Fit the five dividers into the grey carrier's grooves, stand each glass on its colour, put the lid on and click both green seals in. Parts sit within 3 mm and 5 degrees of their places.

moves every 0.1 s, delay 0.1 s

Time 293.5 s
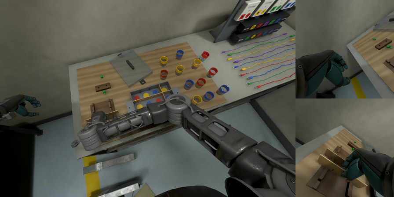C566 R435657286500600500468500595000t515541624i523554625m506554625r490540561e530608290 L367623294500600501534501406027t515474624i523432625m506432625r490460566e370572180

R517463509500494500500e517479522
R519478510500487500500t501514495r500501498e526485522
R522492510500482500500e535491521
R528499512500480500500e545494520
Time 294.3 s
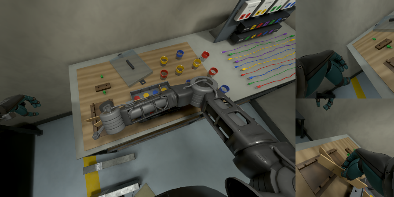C566 R452643294499600501436499577000t515541624i523554625m506554625r490542557e555598305 L367623294500600501534501406027t515474624i523432625m506432625r490460566e370572180

R534500516500480500500
R534500516500479500500
R534500516500479501500e550485499
R534500517500480501500e548482497
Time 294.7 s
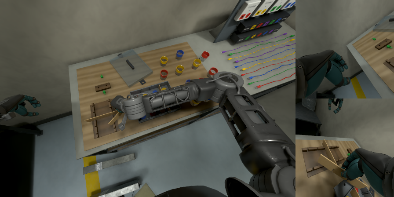C566 R466643300499600501417498556000t515541624i523554625m506554625r489543556e576594308 L367623294500600501534501406027t515474624i523432625m506432625r490460566e370572180

R535500517500480501500e545480495
R535501516500480500500
R534501516500479500500
R534500516500479500500
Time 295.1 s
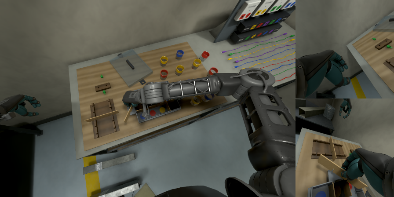C566 R481643307497600500404497528000t515541624i523554625m506554625r489543556e597585305 L367623294500600501534501406027t515474624i523432625m506432625r490460566e370572180

R534500516500480501500
R534500516500480501500
R534500517501479500500
R534500516501479500500
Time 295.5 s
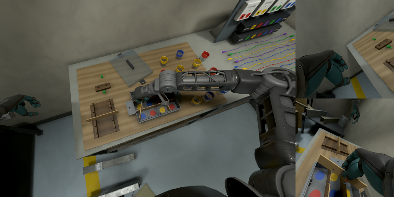C566 R493643313496600500400496504000t515541624i523554625m506554625r489543556e606581302 L367623294500600501534501406027t515474624i523432625m506432625r490460566e370572180

R532500515500480500500
R529501513500481500500
R523502511500484501500
R515507507500490500500
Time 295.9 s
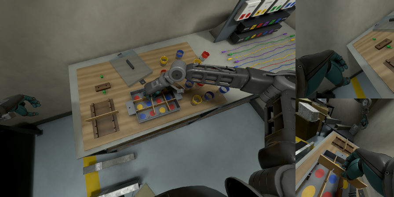C566 R506643319496600499403496477000t515541624i523554625m506554625r489543556e613581298 L367623294500600501534501406027t515474624i523432625m506432625r490460566e370572180

R508508503500496500500
R503505500
Re501497500
hold
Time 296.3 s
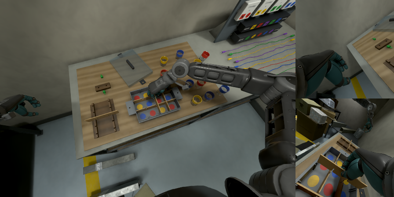C566 R510646321495600499405495468000t515541624i523554625m506554625r489543556e614582297 L367623294500600501534501406027t515474624i523432625m506432625r490460566e370572180

hold
hold
Rt500513495i499493498m500493496
R501501499503499500500
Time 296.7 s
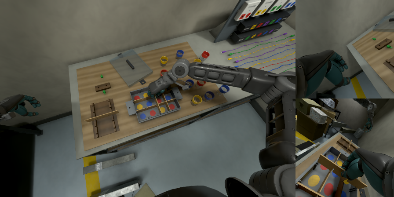C566 R510646321495600499405495468000t515541624i523554625m506554625r489543556e614581297 L367623294500600501534501406027t515474624i523432625m506432625r490460566e370572180

R501503499505498501500
R501505499504498501500
R501506499
R500506500
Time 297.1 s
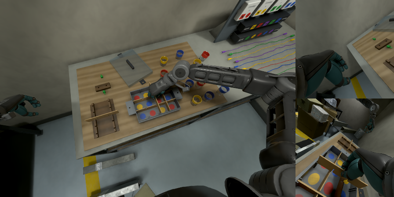C566 R510647321494600503406496466000t514541624i523554626m507554625r489543556e615581296 L367623294500600501534501406027t515474624i523432625m506432625r490460566e370572180

R501507500
R501507499
R501506498
R501505496499500499500
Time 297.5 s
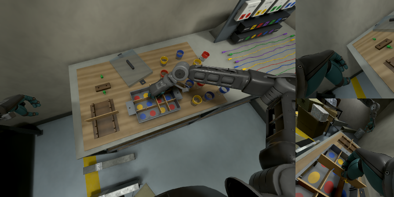C566 R510649321494600504406496466000t514541624i523554625m506554625r489543556e615582296 L367623294500600501534501406027t515474624i523432625m506432625r490460566e370572180

R501506497498500499500
R500500499500500500500
hold
Rt503513495
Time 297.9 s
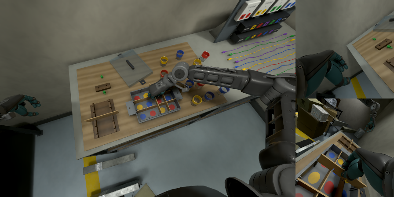C566 R510649321494600504406496466000t514541624i523554626m506554624r489543556e614582296 L367623294500600501534501406027t515474624i523432625m506432625r490460566e370572180

hold
hold
hold
R501496499
R501493498
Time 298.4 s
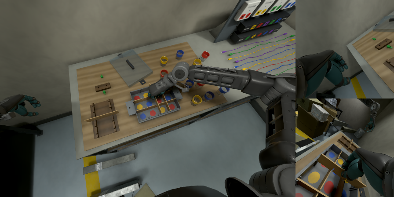C566 R510649321494600504406496466000t514540624i523554626m507554624r489543556e614582296 L367623294500600501534501406027t515474624i523432625m506432625r490460566e370572180

R500493497501501500500
R500496497502501500500
hold
hold
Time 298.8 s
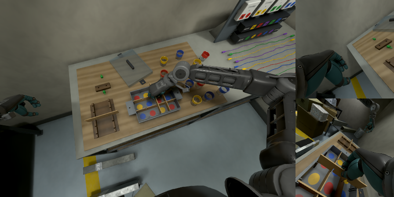C566 R510647320494600505406496467000t514540624i523554626m507554624r489543556e616581296 L367623294500600501534501406027t515474624i523432625m506432625r490460566e370572180

hold
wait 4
R500501500501500501500
R500503500
R500506500
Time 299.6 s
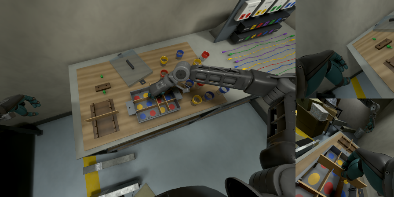C566 R510647320493600506406496467000t514540624i523554626m507554624r489543556e616581295 L367623294500600501534501406027t515474624i523432625m506432625r490460566e370572180

R500507500
R500507500
R500505500
R500503499
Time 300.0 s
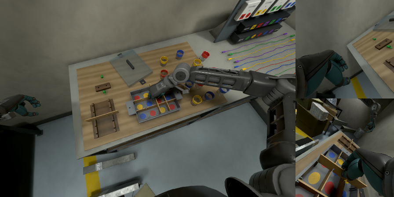C566 R510650320493600506406496467000t514540624i523554626m507554624r489543556e615582295 L367623294500600501534501406027t515474624i523432625m506432625r490460566e370572180

R500503499499500499500
R500504500497500499500
R500506501496500499500
R500507501497500499500
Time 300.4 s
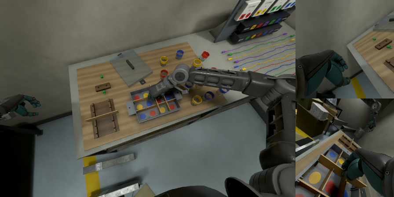C566 R510651320494600505406496467000t514540624i523554626m507554624r489543556e615583296 L367623294500600501534501406027t515474624i523432625m506432625r490460566e370572180

R500507501498500499500
R500506501
R500506500
R500506500
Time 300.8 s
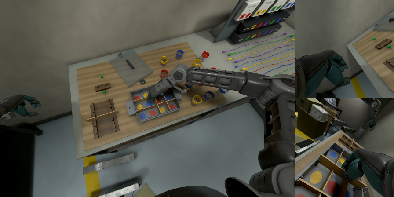C566 R510653320495600501406496467000t514541624i523554626m507554624r489543556e613584297 L367623294500600501534501406027t515474624i523432625m506432625r490460566e370572180

R500507500
R500507500
R500506500
R500506500
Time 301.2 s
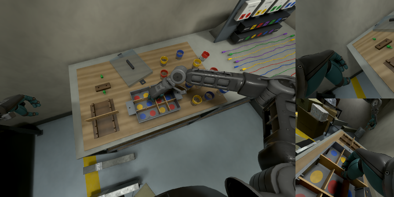C566 R510656320495600501406496467000t514541624i523554626m507554624r489543556e613585297 L367623294500600501534501406027t515474624i523432625m506432625r490460566e370572180

R500506500
R501507500
R501506500
R500506500
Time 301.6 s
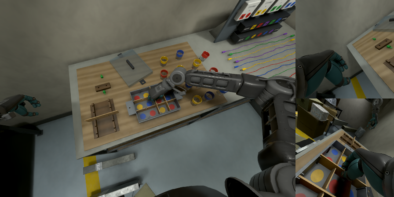C566 R510658320495600501406496467000t514541624i523554626m507554624r489543556e613586296 L367623294500600501534501406027t515474624i523432625m506432625r490460566e370572180

R500506500t503513495i499493496
R500506500
R501504500
R501503500
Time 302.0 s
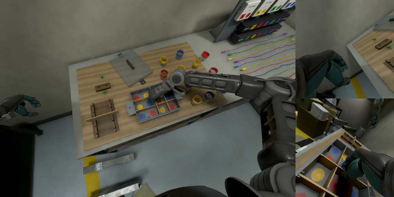C566 R510660320495600501406496467000t515541624i524554625m507554624r489543556e612587296 L367623294500600501534501406027t515474624i523432625m506432625r490460566e370572180

R500500500
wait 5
R501500500t502508497i499495498m499496498
Rt500502500i500499500m500499500
Rt500498500i500502500m500501500
R501500500t500497500i500503500m500503500
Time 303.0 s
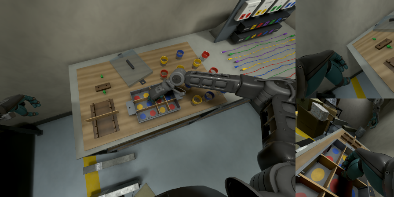C566 R510660320495600501406496467000t515540624i525555625m506555625r489543556e612587296 L367623294500600501534501406027t515474624i523432625m506432625r490460566e370572180

Rt500495500i500505500m500505500
hold
Ri500502500r500499502
Rt500498500i499501500m500501500r500499505
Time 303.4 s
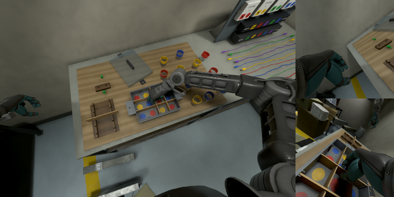C566 R510660320495600501406496467010t515535624i525560625m507560625r489543556e612587296 L367623294500600501534501406027t515474624i523432625m506432625r490460566e370572180

R500493500t500495500i499504500m500504500r501497506
R500482500r501498506
R496473499500502500500r500499505
R488472497499505500500
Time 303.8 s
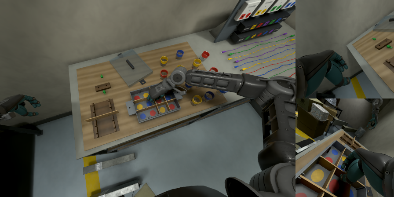C566 R510654320495600501405496468018t514530624i524563625m507563625r490540564e613585296 L367623294500600501534501406027t515474624i523432625m506432625r490460566e370572180

R479479494499510500500r500500502
R474489492499515500500
R470496490499518500500
R468499489499519500500
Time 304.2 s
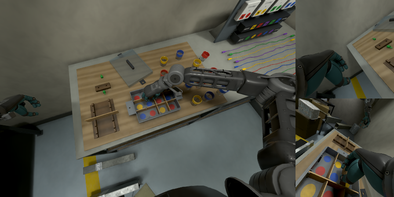C566 R502649318496600501402496482019t515530624i524564625m507564625r490540566e611584298 L367623294500600501534501406027t515474624i523432625m506432625r490460566e370572180

R466499489500520500500e479500512
R466500489500520500500
R465500489499520500500
R465501489499520500500
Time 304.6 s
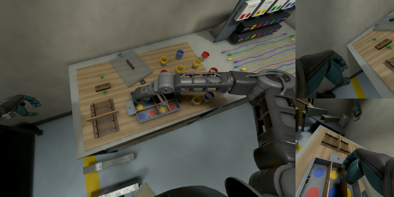C566 R489649314497600502400496509019t515530624i524564625m507564625r490540566e604584302 L367623294500600501534501406027t515474624i523432625m506432625r490460566e370572180

R465500489499520500500
R466500489499520500500
R466500490499520500500
R465500489500520500500
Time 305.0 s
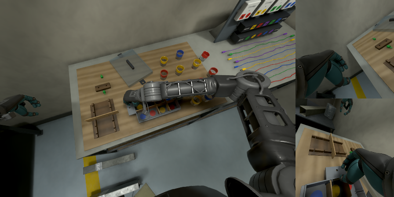C566 R475649309497600501407497536019t515530624i524564625m507564625r490540566e591591306 L367623294500600501534501406027t515474624i523432625m506432625r490460566e370572180

R465500489500520500500e456514503
R466500489500520500500
R466499489499520499500
R466500489499520499500
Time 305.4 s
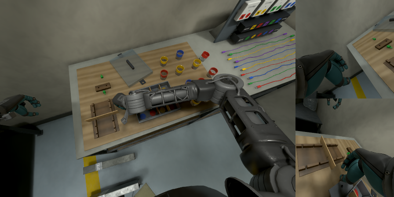C566 R462649305498600501420498560019t515530624i524564625m507564625r490540566e575597307 L367623294500600501534501406027t515474624i523432625m506432625r490460566e370572180

R466500489499520500500
R466500489500520500500e451508491
R466500489500520500500e450506488
R466500489500519499500e449504485
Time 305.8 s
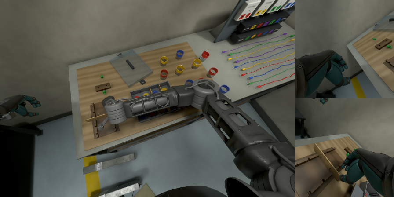C566 R448649301499600500440499580019t515530624i524564625m507564625r490540566e555601304 L367623294500600501534501406027t515474624i523432625m506432625r490460566e370571180

R468500489499519499500e452503482
R470500490500519500500e456502481
R476503493500515500500
R484509495500509500500
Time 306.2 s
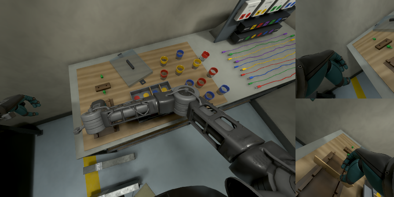C566 R435649297499600500463500593019t515530624i524564625m507564625r490540566e536603297 L367623294500600501534501406027t515474624i523432625m506432625r490460566e370572180

R492510497
hold
R499501500
hold
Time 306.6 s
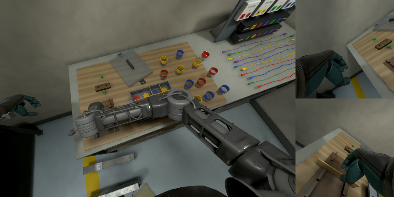C566 R432651296499600500467500594019t515530624i524564625m507564625r490540566e530604293 L367622294500600501534501406027t515474624i523432625m506432625r490460566e370572180

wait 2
R498509501500501500500t500504500i500496500m500496500
R497517501
R497522501t500504500i500496500m500496500
R498519500t500504500i500496500m500496500
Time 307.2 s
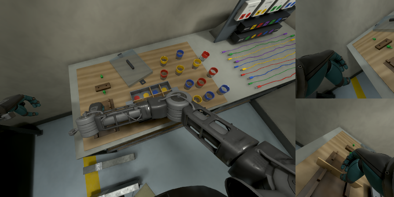C566 R431656296500600500468500595012t515533624i524560625m507560625r490540566e529605292 L367622294500600501534501406027t515474624i523432625m506432625r490460566e370572180

R500512501i500496500m500496500
R500505500t500503500i500496500m500496500
Rt500504500i500496500m500496500
Ri500496500m500495500
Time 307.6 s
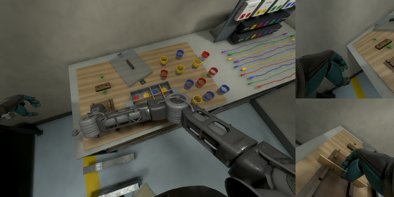C566 R431660296499600500468500595003t515537624i524556625m507555625r490540566e529607291 L367622294500600501534501406027t515474624i523432625m506432625r490460566e370572180

Rt500504500i500495500
Rt501504498i499498499m499499499
Rt501511496i498497498m499497497r500500498
Rt502516494i498495497m499494496r500500497
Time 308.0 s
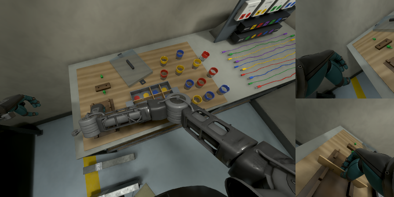C566 R431660296499600500468500595000t515538624i524553625m506554625r490540566e529607291 L367622294500600501534501406027t515474624i523432625m506432625r490460566e370572180

Rt502514495i499494497r500500497
R500493500i499493497m500493497r500500497
R500481500r500500497e499491505
R504468501r500500497e503484511
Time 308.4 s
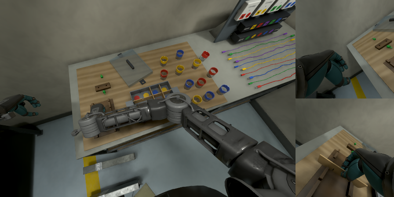C566 R431658296499600500468500595000t515540624i524554625m506554625r490540562e529607291 L367622294500600501534501406027t515474624i523432625m506432625r490460566e370572180

R511459504500499500500r500501497e509474520
R516464505500494500500e517475523
R517478506500487500500t501513495r500501498e524483521
R518492505500482500500
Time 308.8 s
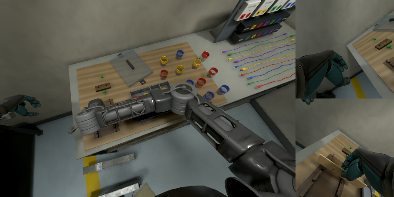C566 R435645298499600500463500593000t515540624i524554625m507553625r490541558e532598297 L367623294500600501534501406027t515474624i523432625m506432625r490460566e370572180

R521498506500480500500r500501498e538503514
R525499507500479501500
R528500509500479501500
R529500509501480501500r500501499
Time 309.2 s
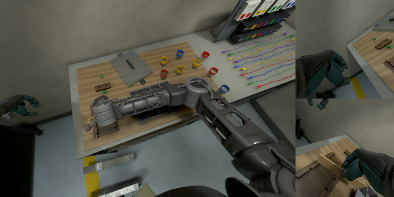C566 R444643300498600500439499579000t515540624i524554625m507554625r490542556e546598303 L367623294500600501534501406027t515474624i523432625m506432625r490460566e370572180

R529500509501480500500
R528500509500480500500
R528500509500480501500
R528500510500480501500e542488503
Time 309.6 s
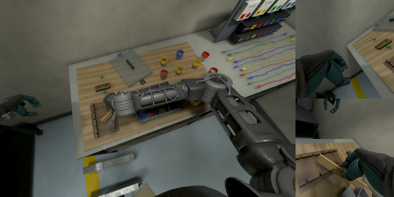C566 R457643304498600500417498556000t515540624i524554625m507554625r490543555e568595308 L367623294500600501534501406027t515474624i523432625m506432625r490460566e370572180

R529500509500480501500e540485502
R529500510500480500500
R529501509500480500500
R528500509500480500500
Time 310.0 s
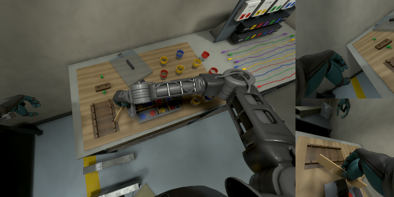C566 R467643307497600500406497535000t515540624i524554625m507554625r490543555e580591308 L367623294500600501534501406027t515474624i523432625m506432625r490460566e370572180

R528500509500479501500
R528500509500479501500
R529500509501480501500
R528500509501480500500
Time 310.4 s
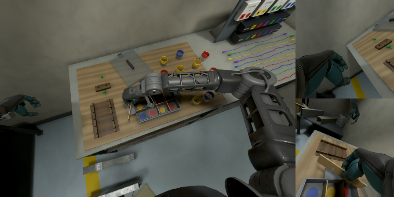C566 R480643311496600499400496504000t515540624i524554625m507554625r490543555e595586306 L367623294500600501534501406027t515474624i523432625m506432625r490460566e370572180

R528500509500479500500
R527500509500480500500
R525501508500481500500
R520503505501484500500
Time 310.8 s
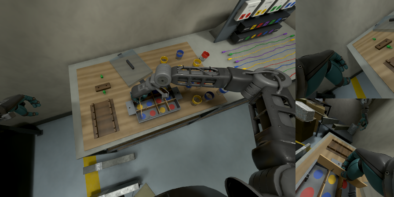C566 R490643314495600498403495477000t515540624i524554625m507554625r490543555e601585303 L367623294500600501534501406027t515474624i523432625m506432625r490460566e370572180

R513507503500490500500
R507507502500496500500
R503505501
hold
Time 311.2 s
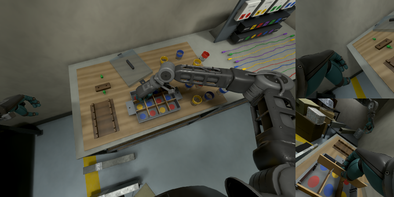C566 R494646315495600498405495468000t515540624i524554625m507554625r490543555e603586302 L367623294500600501534501406027t515474624i523432625m506432625r490460566e370572180

hold
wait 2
R500501501499499499500
R500503502497499497500
R500505502496499497500
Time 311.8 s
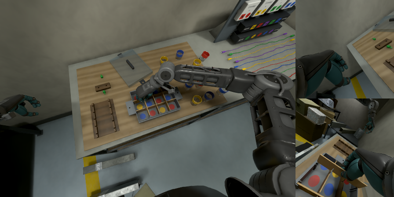C566 R494646316497600497405496468000t515540624i524554625m507554625r490543555e602586303 L367623294500600501534501406027t515474624i523432625m506432625r490460566e370572180

R500506501i498494498m499492496
R500506500499500499500e497498502
R500506500
R500506501
